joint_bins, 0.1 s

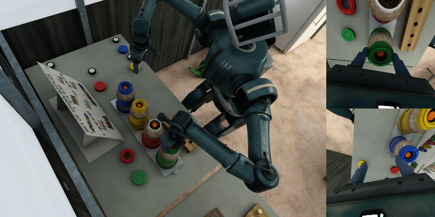R joints 117 33 -102 100 113 -90 104, 436 -118 241, -1 -1 -100, 63 78 -1, 76. L joints 99 65 -90 117 97 -96 157, 395 276 175, 0 0 -100, -97 -25 0, 66. Torso joints 351. Base. Camera 616 550 996, -24 -47 -85, -95 28 12

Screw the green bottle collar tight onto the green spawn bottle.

128 128 128 128 128 128 128 178 125 128 129 128 126 129 98 116 128 128 128 128
